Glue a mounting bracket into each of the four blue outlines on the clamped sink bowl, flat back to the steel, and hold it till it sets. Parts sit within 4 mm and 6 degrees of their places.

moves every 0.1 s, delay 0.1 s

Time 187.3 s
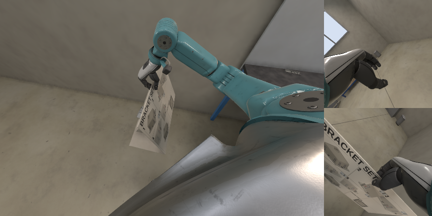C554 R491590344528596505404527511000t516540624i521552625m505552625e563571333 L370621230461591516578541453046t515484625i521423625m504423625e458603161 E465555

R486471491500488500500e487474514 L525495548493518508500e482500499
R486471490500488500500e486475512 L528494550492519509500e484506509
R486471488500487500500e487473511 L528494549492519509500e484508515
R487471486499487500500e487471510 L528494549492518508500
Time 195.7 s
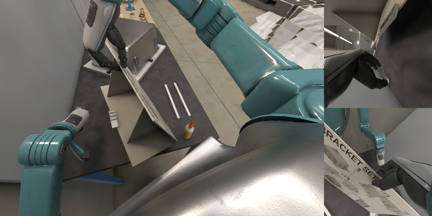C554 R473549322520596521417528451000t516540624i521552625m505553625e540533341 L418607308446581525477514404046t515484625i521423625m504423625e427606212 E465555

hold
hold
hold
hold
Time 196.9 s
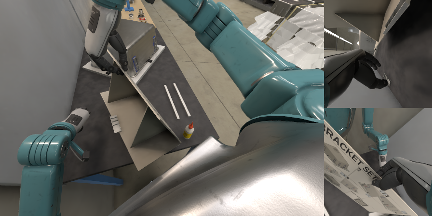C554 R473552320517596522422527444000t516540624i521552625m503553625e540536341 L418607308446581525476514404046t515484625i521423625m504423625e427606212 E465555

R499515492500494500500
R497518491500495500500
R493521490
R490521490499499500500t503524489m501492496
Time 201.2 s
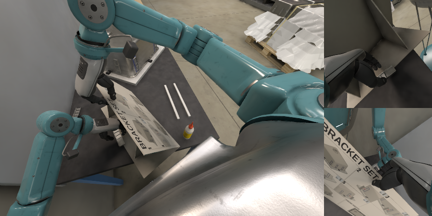C554 R462569309515596523426526438000t516540624i521552625m503553625e530545339 L452621300500600499415500447033t515475624i521429625m504426625e419599225 E465555

L500505499
L500505500t500502500i500499500
L500505500
L500505500
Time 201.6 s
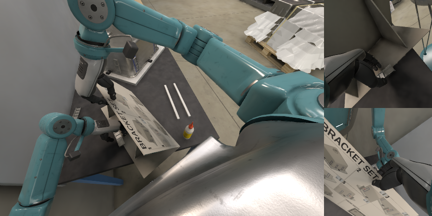C554 R462569309515596523426526438000t516540624i521552625m503553625e530545339 L452623300500600499415500447038t515480625i521427626m504427626e420600224 E465555

L500505500
L500505500
L500504500
L500503500
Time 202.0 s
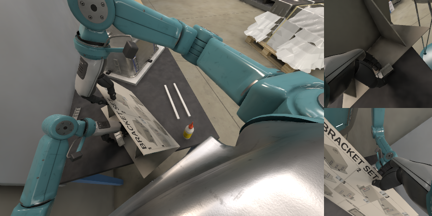C554 R462569309515596523426526438000t516540624i521552625m503553625e530545339 L452625299500600499415500447038t515480625i521427626m504427626e420600224 E465555

L500503500
hold
L500502500
L500503500
Ri498481491m502490495 L500500500m500499500
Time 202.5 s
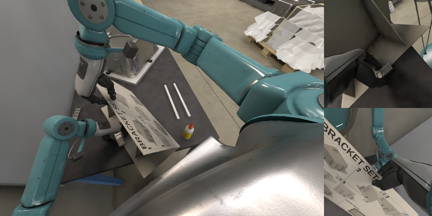C554 R462569309515596523426526438000t516540624i521552625m503553625e530545339 L453626300500600500415500447038t515480625i521427626m504427625e420600223 E465555

hold
hold
Rm500492496
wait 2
Lt500498500i500503500m500502500
Lt500495500i500506500m500505500
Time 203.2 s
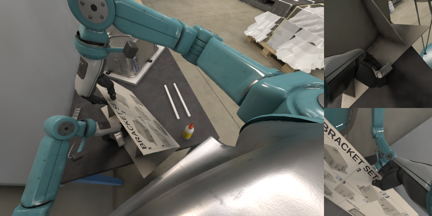C554 R462569309515596523426526438000t516540624i520552625m506553625e530545339 L453626299500600499415500447038t515479625i521427626m504427625e420600224 E465555

L500500499t500495500i500506500m500505500
Lt500495500i500506500m500505500
Lt500495500i500506500m500505500
Lt500496500i500506500m500505500
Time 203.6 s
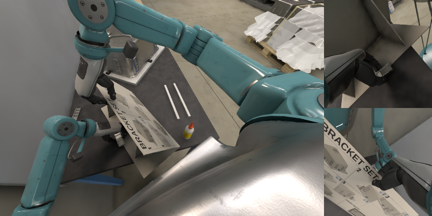C554 R462569309515596523426526438000t516540624i520552625m506553625e530545339 L453626299500600499415500447025t515474625i521434626m504433626e420600223 E465555

Lt499500500i500502500m500506500
Lt500496499i500504499m500501499
Lt501490498i499507498m500501499
Lt501484496i499509497m500502498
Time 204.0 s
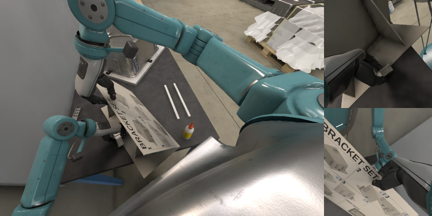C554 R462569309515596523426526438000t516540624i520552625m506553625e530545339 L453626299500600499415500447023t515474625i521437626m504435625e420600223 E465555

Lm500504498
Lt501485496i500510497m500505498
hold
hold
hold
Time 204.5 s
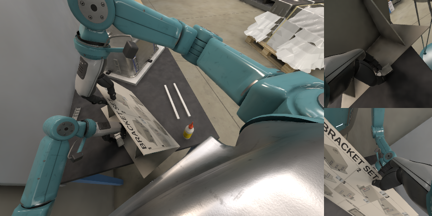C554 R462569309515596523426526438000t516540624i520552625m506553625e530545339 L453626299500600499415500447021t515472625i521437626m504436625e420600223 E465555

L500498500
L500497500
L500495501
L500495501
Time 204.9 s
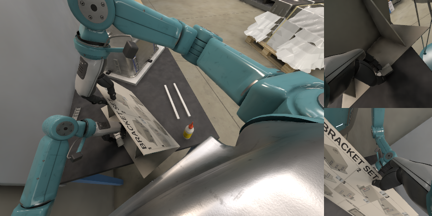C554 R462569309515596523426526438000t516540624i520552625m506553625e530545339 L452625299500600499415500447021t515472625i521437626m504436625e420600224 E465555

Ri499482491m499491495
hold
hold
L499493499
